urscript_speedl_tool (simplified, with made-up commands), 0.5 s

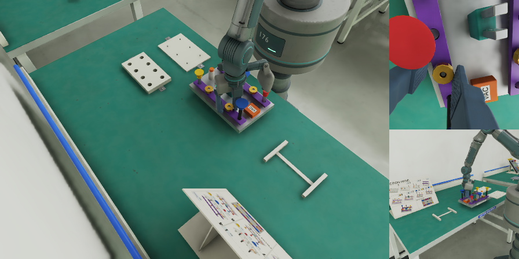R 109 756 585, 6 100 1, 98 -6 19, 38. Base. Camera 1652, -3 84 54, 100 3 0

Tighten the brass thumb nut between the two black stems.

speedl(in_tool([0.019, -0.002, 0.000, 0.00, 0.08, -1.16]), a=5)
rq_move(154)
set_base([0.000, 0.000, 0.000])
